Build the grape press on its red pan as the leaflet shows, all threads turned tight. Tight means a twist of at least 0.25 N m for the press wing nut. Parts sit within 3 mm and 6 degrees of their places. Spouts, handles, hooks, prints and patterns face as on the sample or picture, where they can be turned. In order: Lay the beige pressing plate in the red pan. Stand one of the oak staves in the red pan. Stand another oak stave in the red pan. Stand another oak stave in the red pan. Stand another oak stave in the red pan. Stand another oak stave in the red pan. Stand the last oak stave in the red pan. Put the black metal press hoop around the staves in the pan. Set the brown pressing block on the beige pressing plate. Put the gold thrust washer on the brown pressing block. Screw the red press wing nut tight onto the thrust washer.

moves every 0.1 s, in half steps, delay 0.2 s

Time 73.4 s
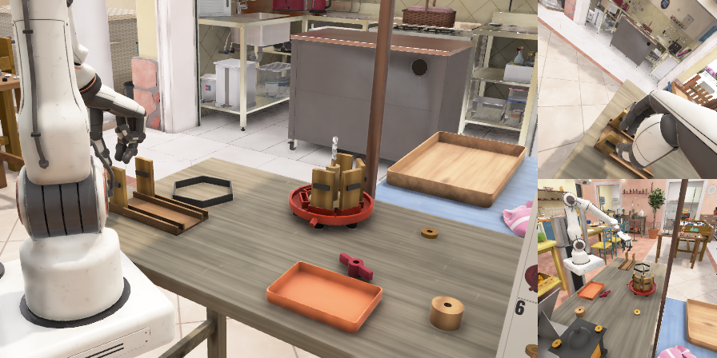C522 R411612553500600500554500584027t521542677i534590678m509590678r486557594l470555585e423497437

R504508499500504500500
R506518499
R507532497500504500500
R505540497
R502534498
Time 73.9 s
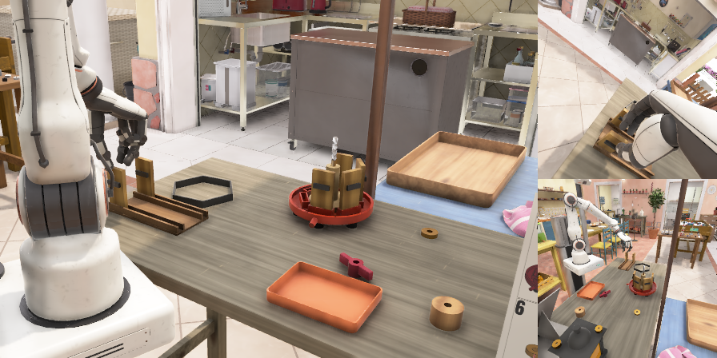C522 R412614554500600500555500584027t521542677i534590678m509590678r486557594l470555585e423497438

R502524498
R500510498
hold
R500498498
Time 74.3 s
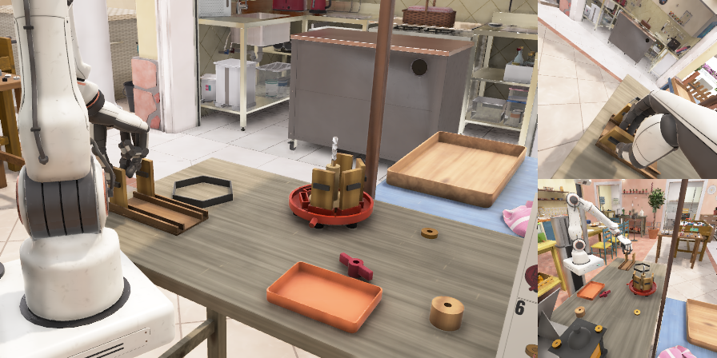C522 R412621553500600500556500583027t521542677i534590678m509590678r486557594l470555585e422497443

Rt500505500i500497500m500497500
Rt500507500i500495500m500495500
Rt500507500i500495500m500495500
Rt500506500i500494500m500495500
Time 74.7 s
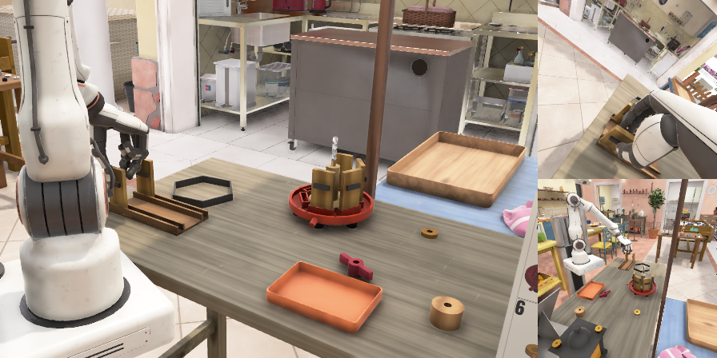C522 R412622553500600500556500583025t521543677i534589678m509590678r486557594l470555585e422497443

Rt500505500i500494500m500495500
Rt500505500i500494500m500495500
Rt500501500i499499500m500498500
Rt501507498i499497499m499498499r500501499l500501499
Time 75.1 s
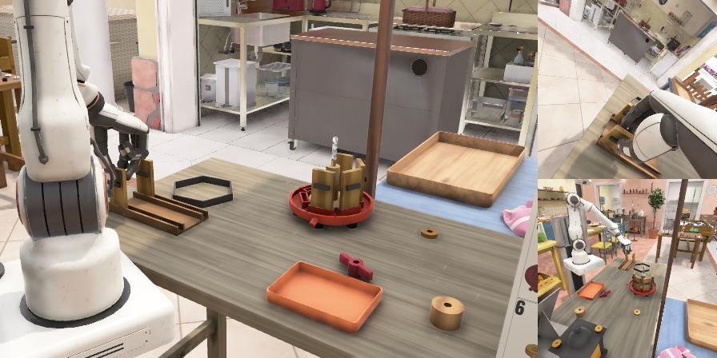C522 R412622553500600500556500583011t521551677i534582678m509583678r486557594l470555585e422497443

Rt501513495i499495497m499496497r500500496l500500496
Rt502517494i499492497m499493496l501500496
Rr500500496l501501496
Rr500500496l501501496
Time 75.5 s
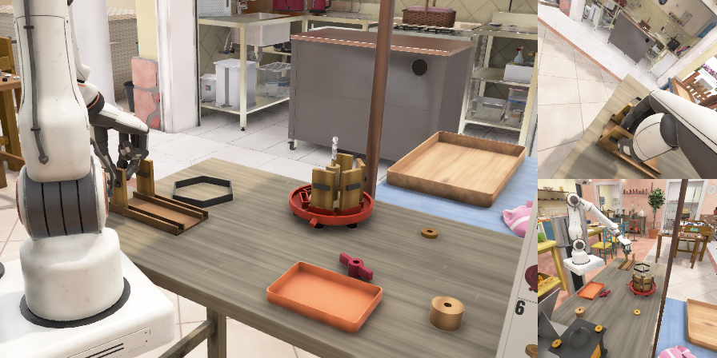C522 R412622553500600500556500583008t521552677i534581678m509582678r486557592l470556583e422497443

Rr500500496
Ri498492497r499501496l500501497
Rr499501496l500501497
R502496498
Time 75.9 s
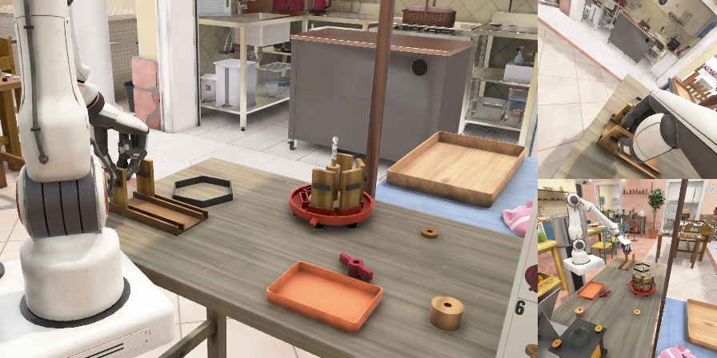C522 R412622553500600500556500583007t521553676i534581678m509582678r487557587l470556578e422497443

R502486498r500501496l500501497
R504472499
R516454499500504500500
R535446500500508500500r500502498l500501498
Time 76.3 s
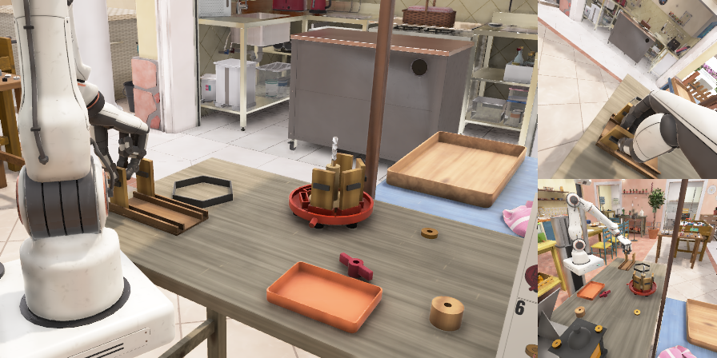C522 R412621553500600500556500583007t521553676i534581678m509582678r486557583l470558575e422497442

R565452499500516500500
R591466500500522500500
R605476502500524500500t501515495r499502499
R611482502500526500500
